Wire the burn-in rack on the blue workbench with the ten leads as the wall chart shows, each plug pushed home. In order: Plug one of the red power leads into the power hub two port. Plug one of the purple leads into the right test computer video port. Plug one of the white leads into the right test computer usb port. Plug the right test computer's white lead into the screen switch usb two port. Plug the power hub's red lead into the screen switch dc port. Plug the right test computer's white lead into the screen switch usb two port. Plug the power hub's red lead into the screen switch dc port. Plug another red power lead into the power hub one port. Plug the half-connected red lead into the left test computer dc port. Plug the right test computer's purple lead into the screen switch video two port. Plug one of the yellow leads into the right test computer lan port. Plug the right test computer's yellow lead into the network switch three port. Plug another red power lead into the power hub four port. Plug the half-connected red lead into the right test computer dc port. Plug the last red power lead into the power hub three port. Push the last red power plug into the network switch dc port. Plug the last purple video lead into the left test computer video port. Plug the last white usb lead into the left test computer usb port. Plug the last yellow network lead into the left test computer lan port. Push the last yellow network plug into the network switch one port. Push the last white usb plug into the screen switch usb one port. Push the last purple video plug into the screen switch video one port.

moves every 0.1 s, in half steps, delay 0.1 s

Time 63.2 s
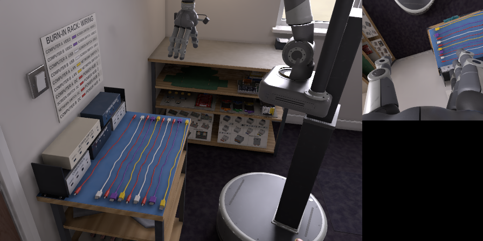C532 R507605578500600500450500413153t500408676i530590678m500590678r470590678e598502558

hold
B500500503
B500500510
B500500521
B500500531
R499500497 B500500540
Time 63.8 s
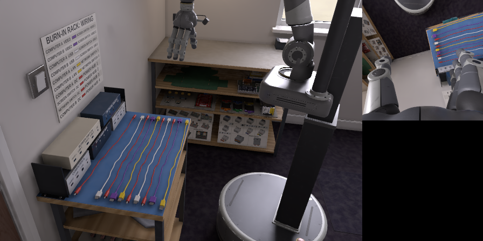C532 R505605570500600500455500411153t500408676i530590678m500590678r470590678e597502555

B500500548
R501500498 B500500557
B500500564
B500500569
B500500573
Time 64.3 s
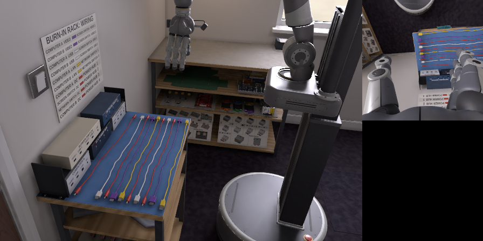C532 R502605540500600500476500403153t500408676i530590678m500590678r470590678e594502546

R501500498 B500500576
B500500578
B500500579
B500500578
B500500575
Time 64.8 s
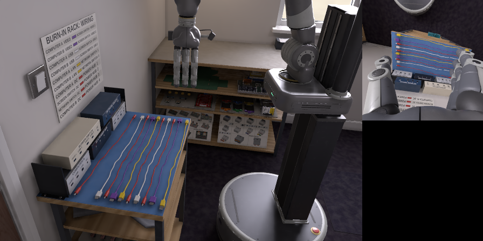C532 R508605499500600500506500400153t500408676i530590678m500590678r470590678e595502533

B500500571
B500500567
R499500502 B500500561
B500500554
B500500546
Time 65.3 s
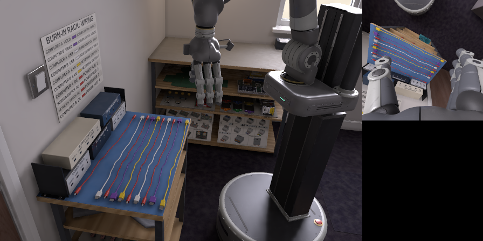C532 R522605468500600500530500405153t500408676i530590678m500590678r470590678e598502522

B500500537
R499498502 B500500527
B500500517
R497500503 B501500507
B507500501
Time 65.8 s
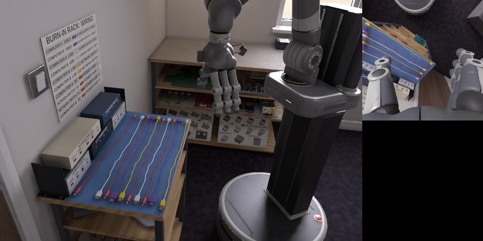C532 R529605458500600500539500408153t500408676i530590678m500590678r470590678e599502518

B521500500
B536500500
B547500500
B553500500
B553500501
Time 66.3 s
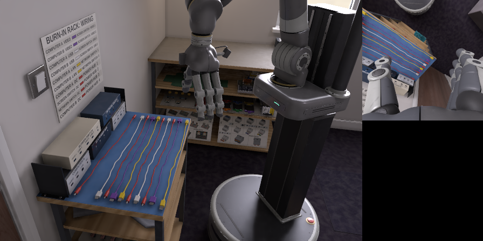C532 R510605451500600500539500408153t500408676i530590678m500590678r470590678e581502511

B548500501
B538500501
B523500500
hold
hold
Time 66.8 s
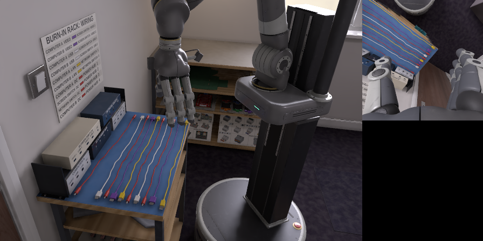C532 R494605444501600500539500408153t500408676i530590678m500590678r470590678e565502504

hold
hold
hold
hold
hold
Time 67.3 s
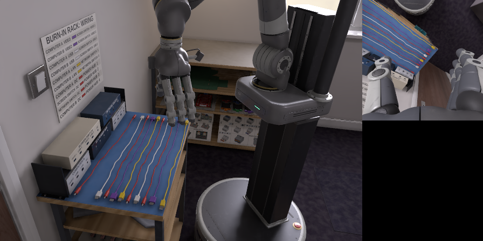C532 R495605444500600500539500408153t500408676i530590678m500590678r470590678e565502504

hold
Ri500501500r500501500
Ri500508497r500508497
Ri500517491r500517491
Ri500528483r500528483
Ri500523485r500523485
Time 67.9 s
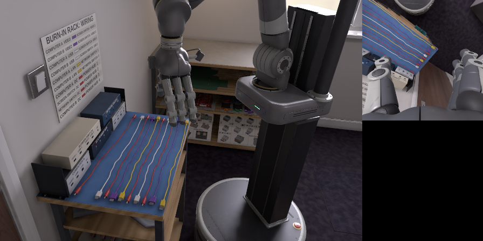C532 R495605444500600500539500408153t500408676i530607670m500590678r470607670e565502504

Ri500517488r500517488
Ri500508493r500508493
hold
Ri500502498r500502498
R498504506t500506500m500494500
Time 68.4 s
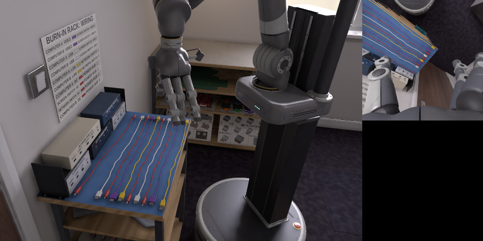C532 R495605444500600500539500408153t500408676i530624657m500590678r470624657e565502504

R495514522499502502500t500512500m500488500
R489526539t500511500m500489500
R486538556499502504500t500510499m500490499
R482546568498504506500t500508499m500490499
R481550576496504505500t500507500m500489500
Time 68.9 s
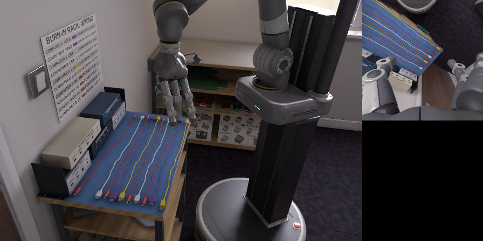C532 R491614456497600499537500407127t500423676i530624657m500573678r470624657e566501507

R481552578498504506500t500506500m500488500
R479552577497504508500t500507500m500487500
R479552577497504508500t500507500m500488500
R481552578498504506500t500508499m500488500
R480554580498506506500t500508500m500488499
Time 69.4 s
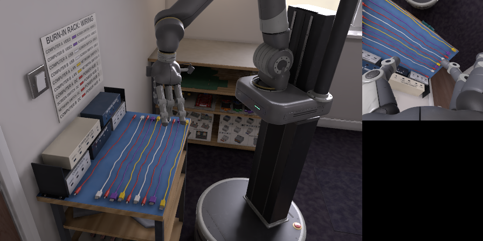C532 R485630479492600497533500406096t500434676i530624657m500553678r470624657e565501511

R480554580498506506500t500509500m500488494
R481552578500504506500t500510500m500488488
R479552575500504506500t500510500m500487484
R479550575497504508500t500510499m500489488
R483546570498504506500t500509499m500489494
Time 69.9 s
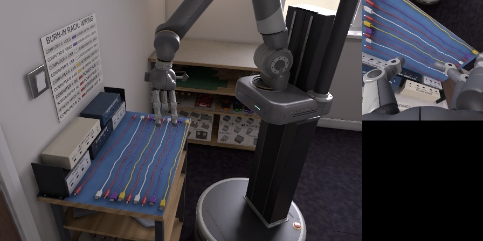C532 R480643499487599495529499404065t500445676i530624657m500533662r470624657e556504515

R486540561500504506500t500511492m500490498
R487530544t500512488m500487500
R492520529t500513484m500493500
R497510516499500502500t500512488m500495500
Rt500509494m500497500
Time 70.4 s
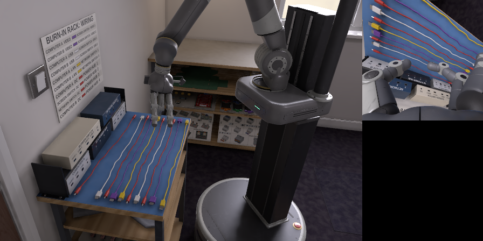C532 R477651510484599495528500404033t500465660i530624657m500520660r470624657e550506518

Rt500507498
Rt500505500m500498500
Rt500505501
Rt500507501
Rt500506500
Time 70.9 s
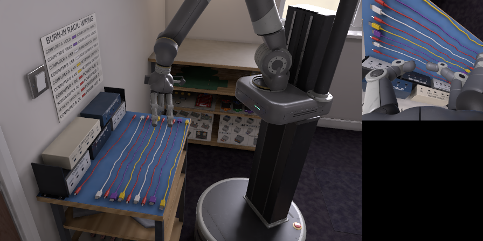C532 R477651510483599495528500404021t500473658i530624657m500518660r470624657e551506518

Rt500506500
Rt500500499
R500498500t500502498i500498502m500495498r500498502
Rt500503500i500501500m500500499r500501500e507504498
Rt500503499i500499501m500497498r500499501e511508497
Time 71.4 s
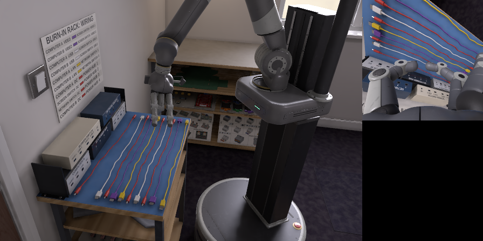C532 R477650510483598495528500404014t500478657i530624657m500515659r470624657e551506518

Rt500502501i500500499m500502501r500500499e513510498
Re515512501
Ri500504496r500504496e516516501
Ri500505496r500505496e519518500
Re522520499
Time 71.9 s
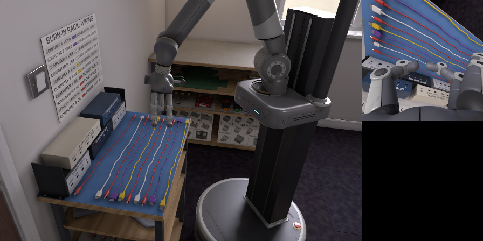C532 R477650510483598495528500404014t500480658i530623659m500517660r470623659e556510518

Re523522499
Ri500501499r500501499e525524500
R500498500e527528502
Re527530501
Re527532501
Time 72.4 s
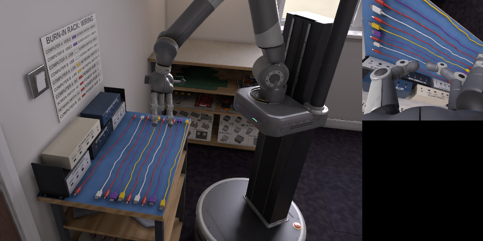C532 R477650510483598495528500404014t500480658i530625657m500517660r470624657e563517518

Re527534501
Re525534500
Re525534502
Re523534501
Re521534501
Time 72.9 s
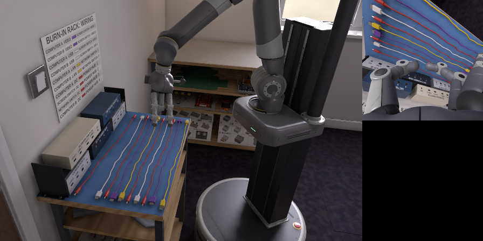C532 R477650510483598495528500404014t500480658i530625657m500517660r470625657e570526518

Re521534501
Re521536501
Re519538500
Re519538500
Re519538500
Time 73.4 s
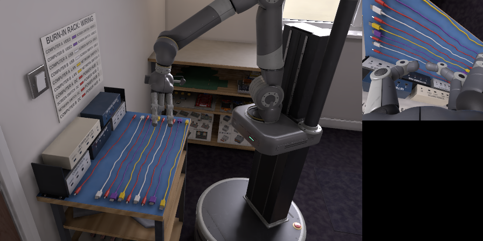C532 R477650509483598495528500404014t500480658i530625657m500517660r470625657e576536518

Re516538501
Re515538501
Re515538501
Re513538500
Re513538500
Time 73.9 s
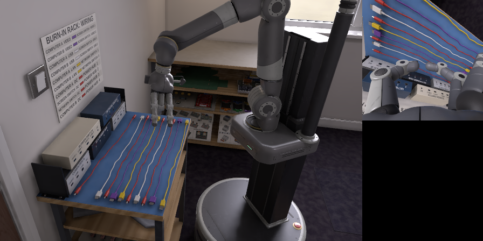C532 R477650509483598495528500404014t500480658i530625657m500517660r470625657e581547519

Re513538500
R500502500e508534501
Re506526500
Re504520499
Re504518501
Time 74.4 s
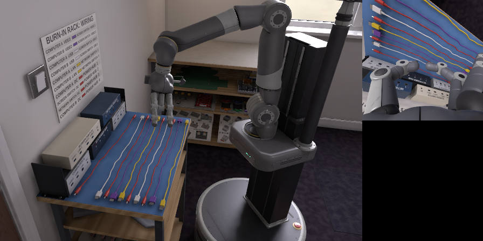C532 R477650510483598495528500404014t500480658i530625657m500517660r470625657e583555519

hold
Re502510501
hold
hold
hold
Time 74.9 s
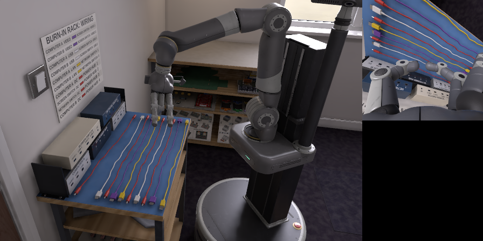C532 R477650509483598495528500404014t500480658i530625657m500517660r470625657e584557519

hold
R485510520497496503500
R472518541494492506500
R458528562491488508500
R450532574488484511500
R443534582485482512500
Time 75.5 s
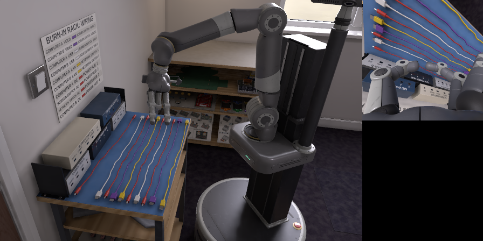C532 R470655519480597489535496406014t500480658i530625657m500517660r470625657e576558520

R442536586485484512500
R442536586485484512500
R444536580485484512500
R457530560489488509500e446524543
R472526535494494504500e472518547
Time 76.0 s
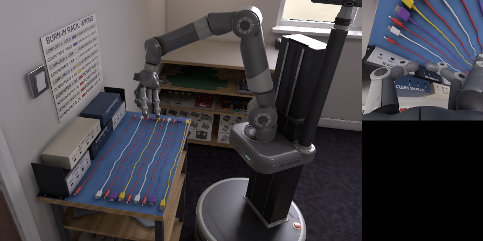C532 R454665541474592472550488414014t500480658i530625657m500517660r470625657e557564529

R480520523497496503500e484514549
R478520522496496505500e487514551
R479526520e486516548
R482530511e484516537
R486528504499500502500
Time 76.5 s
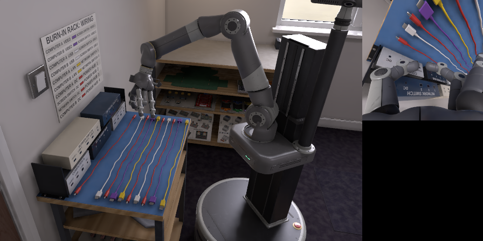C532 R448671547473591468553486417014t500480658i530625657m500517660r470625657e552568542

R494516500
R498504499
hold
hold
hold
R494518500
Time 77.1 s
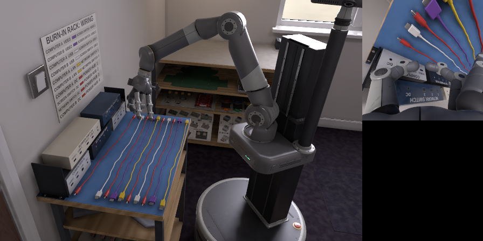C532 R447674548472590468553486417014t500480658i530625657m500517660r470625657e551569543

R487538500
R483548501e478520528
R485546499500500500500e481522538
R493540502e487518534
R500532500503498499500e492514525
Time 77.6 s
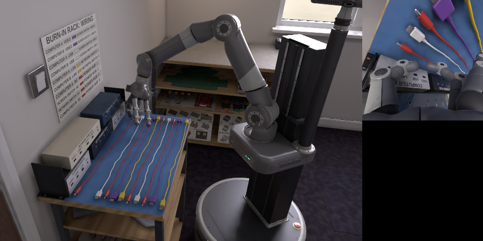C532 R443685548473591467554486417014t500480658i530625657m500517660r470625657e546574550

R506518500506492496500e492510512
R508508501509490492500e491506501
R509504497509488490500e489504494
R511504497509488490500e488504492
R511506499509490490500
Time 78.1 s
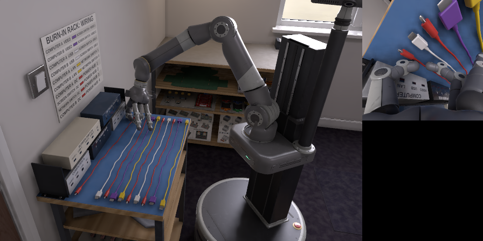C532 R445688548481594472560488421013t500480658i530625657m500517660r470625657e543576551

R509506499509492492500
R506504500506494494500
R504504499
hold
hold
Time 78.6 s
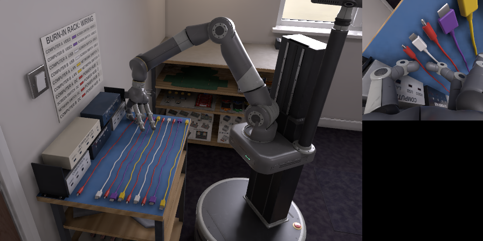C532 R446688548486596476564490424013t500481658i530625657m500517660r470625657e542576549

hold
Rt500504500m500495500
hold
Rt500504500m500495500
Rt500504500m500495500
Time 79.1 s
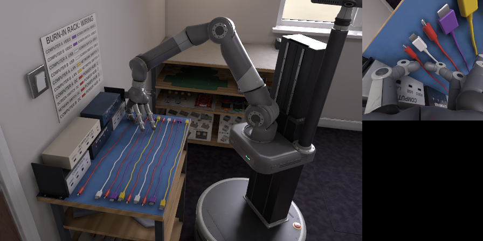C532 R446688548487596476564490424006t500484657i530625657m500512660r470625657e542576549

Rm500495500
Rt500503501m500495500
Rt500504501m500495500
Rm500495500
Rt500504500m500495499
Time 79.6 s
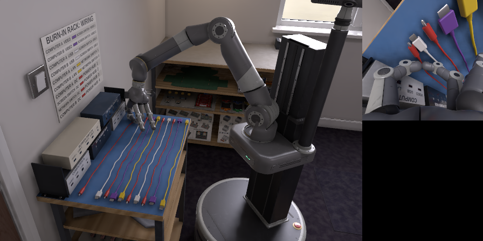C532 R446688548487596476564490424000t500487658i530625657m500507661r470625657e542576549

Rt500505500
Rt500501499m500497498
Rt500502498i500498501m500494496r500498501
Rt500504497i500495505m500491494r500495505
Rt500506497i500493506m500489494r500493506
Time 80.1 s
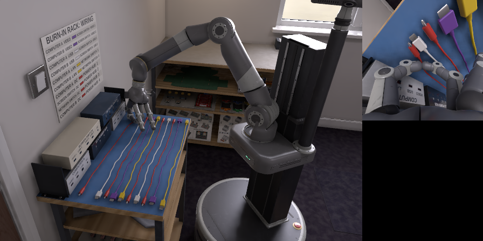C532 R446688548487596476564490424000t500487658i530621660m500507661r470621660e542576549

Ri500492506r500492506
Ri500492506m500490494r500492506
Ri500492506r500492506
Ri500492505r500492505
Ri500492505r500492505
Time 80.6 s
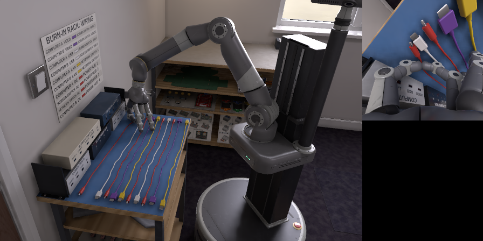C532 R447688548487596476564490424000t500487658i530611668m500506661r470608669e542576549

Ri500492505r500492505
R502498501i500492505r500492505
R504478499i500492505r500492504
R506454500i500492505r500495502
R509434499t500505497i500493504m500491494r500497501
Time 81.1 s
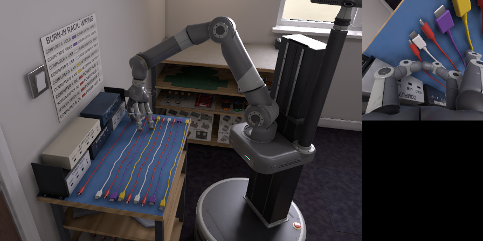C532 R447683547487596476564489424000t500487658i530603673m500506661r470598675e544574548

R513430500500496500500t500503498i500496502m500493496r500498500
R525446506504486495500i500500499m500494496r500503499
R537464510508476490500t500504498m500493496r500504498e514496509
R540482511509472486500i500501499m500492495r500502499e514506540
R539498515509470486500t500505497i500498501r500498501e513518563
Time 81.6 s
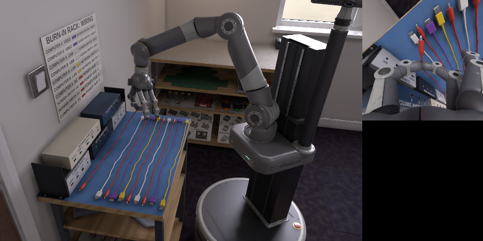C532 R455671549496598479574489434000t500487658i530600673m500506661r470600674e551571549

R537506516510470489500i500496502m500490494r500496502e511526573
R539506515510470489500t500506497i500496502e513532580
R541506516513470487500i500497502r500497501e512542586
R538512519512472489500i500498501e508552589
R531532521509476492500i500498501e504552577
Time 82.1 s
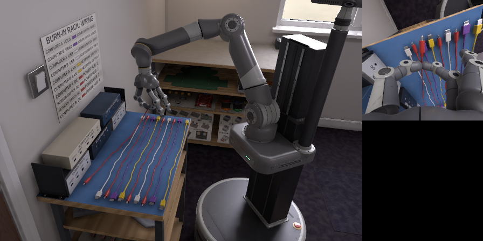C532 R467672554510599491589487456000t500487658i530596676m500506661r470595676e555580571

R525550527506482494500e499546561
R515560526e495536540
R506556525e496526526
R506538527t500505497m500491494e501516517
R504518527502500501500r500499501e504508512
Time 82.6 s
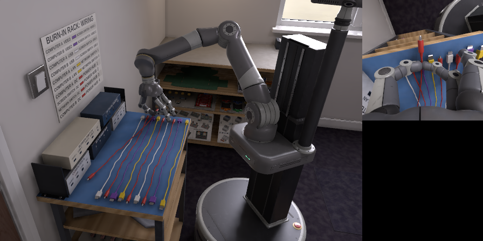C532 R470686561513599494592486463000t500487658i530595676m500506661r470595676e555589582

R503508516t500503498m500493496r500501500
Ri500505498m500494496r500505498
Ri500508496r500508496
Ri500509495r500508496
Ri500507496r500507496
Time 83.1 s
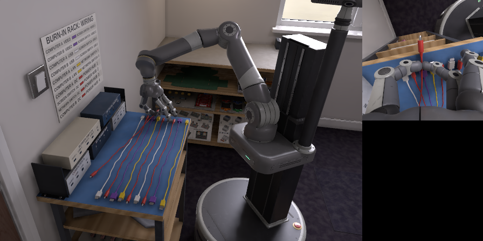C532 R471687564513599495592486463000t500487658i530602673m500506661r470602673e555590583

R500500500
Ri500503499r500503498
Ri500502499
Rm500495497r500502499
Rt500500499i500506496m500500498r500507496
Rt500496499i500514490m500507498r500513491
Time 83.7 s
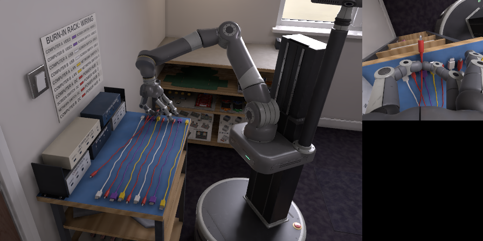C532 R471687564513599495592486463000t500487658i530608669m500507661r470609669e555590583

Rt500493500i500515488m500510499r500515488
Ri500512490m500510500r500512491
hold
Ri500503498
hold
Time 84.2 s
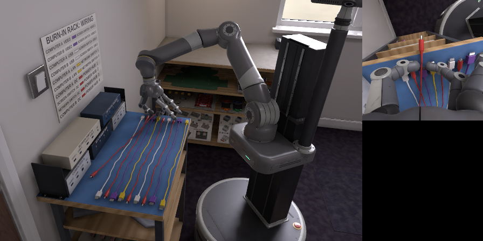C532 R471687564513599495592486463014t500481658i530625657m500518660r470625657e555590583

R500492500e501504504
R500474500e506516519
R500452500e513528532
R500438500500504500500e513528532
R501438503500516500500e511522525
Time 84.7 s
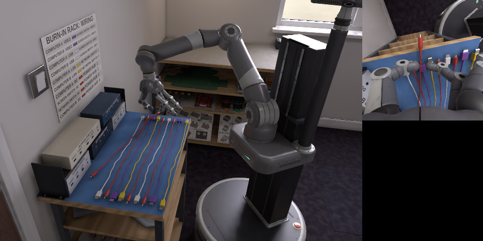C532 R471677563512599495591487462014t500480658i530625657m500518660r470625657e558594588

R502458507500546500500e516510516
R503480509501572503500e524500510
R504492512503582503500e527496507
R504494512504584501500e528494505
R503496511504584501500e527490502
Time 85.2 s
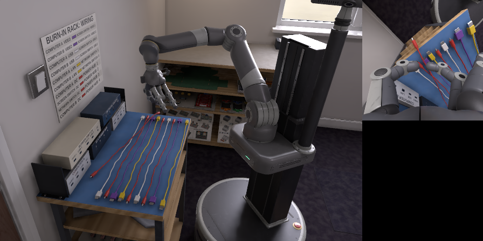C532 R471671566506599491550490414014t500480658i530625657m500518660r470625657e564595591

R503496511504584501500e527488501
R505496510504584501500
R505496510504582501500
R505496510504582501500e520484490
R503496511503584499500e514484490
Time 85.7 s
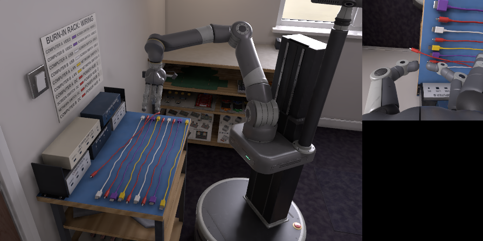C532 R472670569498600494472494404014t500480658i530625657m500518660r470625657e571590589

R503498511503584499500e509482486
R503498511503584499500e506478481
R503496509503584497500e505478478
R503496511503584497500e499480478
R503496511501584496500e498482480
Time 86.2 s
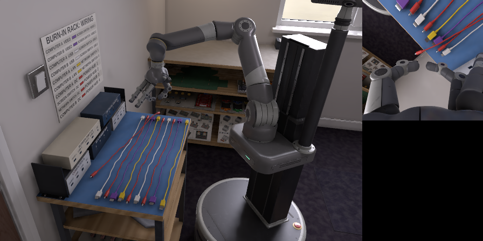C532 R473669572498600499411497455014t500480658i530625657m500518660r470625657e572585584

R503496509501580498500e496484480
R501500509501576498500e495488484
R502506507501564498500
R501522504501536498500
R501530503
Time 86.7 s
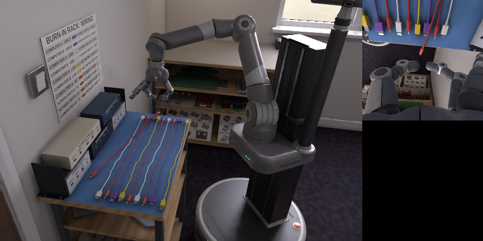C532 R474671575500600500401500516014t500480658i530625657m500518660r470625657e570582580

R500518500
R500504500500500500500
hold
hold
Rt500499501m500501501
Rt500488511m500511510
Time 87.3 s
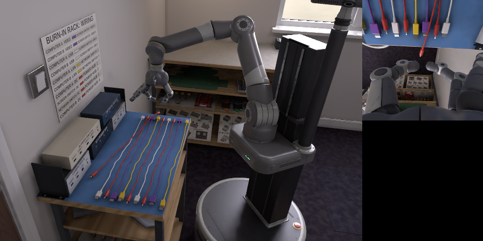C532 R473674575500600500401500516015t500480658i530625657m500518660r470625657e569582581

Rt500467520m500536520
Rt500441518m500557517
Rt500443509m500553508
Rt500461500m500538498
Rt500477495
